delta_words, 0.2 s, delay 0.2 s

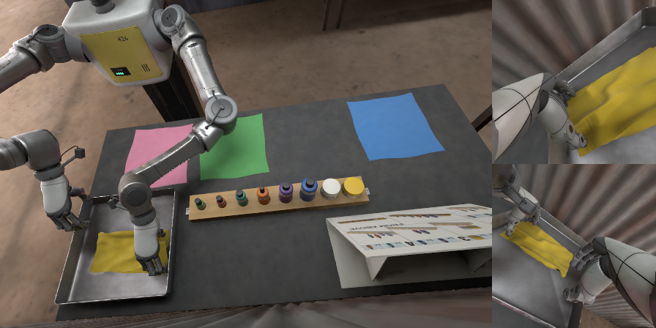R -569 647 231, 0 100 -2, 7 -2 -100, 49, tips 13 18 134, 25 83 136, 7 84 135, -12 84 132. L -363 739 128, 0 100 -2, -7 2 100, 86, tips 10 1 133, 25 -101 136, 6 -101 135, -12 -101 131. Base. Camera 759, -11 86 49, 99 12 0

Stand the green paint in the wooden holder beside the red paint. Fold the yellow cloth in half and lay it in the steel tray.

R right 0 open 1t500500500i500500500m500500500r500500500 L right 1 up 16 near 2 tipaway 0 close 2t500497501i500500500m500500500r500500500
